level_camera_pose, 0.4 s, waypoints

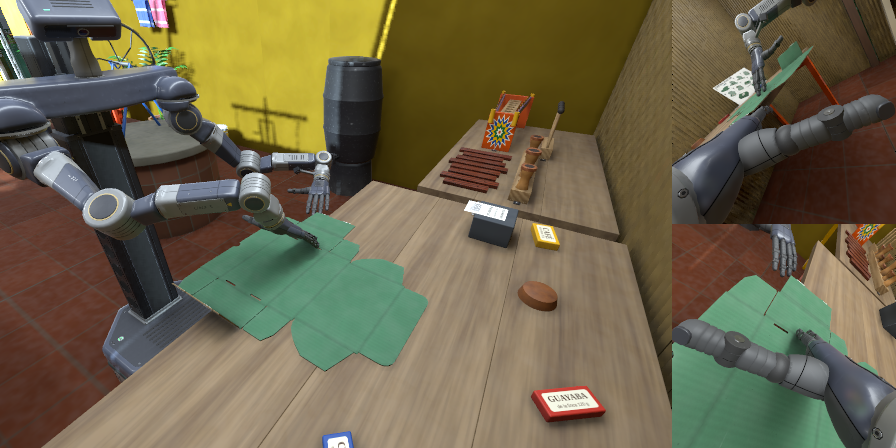R -139 549 696, -13 98 -16, 64 21 74, 96, tips 122 1 31, 27 146 94, 5 162 90, -17 147 95, -39 123 85. L -74 627 1051, -3 91 -41, 7 41 91, 96, tips 122 -2 32, 26 -143 97, 5 -153 102, -18 -145 97, -38 -123 85. Base. Camera 1334, 1 53 85, 100 -1 0
R465637424487598484564521574096t500500500i500500500m500500500r500500500l500500500 L481657513497591459507541591096t500500500i500500500m500500500r500500500l500500500 B500500500

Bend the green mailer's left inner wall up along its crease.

R465639424484597481563524574096m499484519r499498502 L482657513497591459507541591096t500501498i500499499r500499499
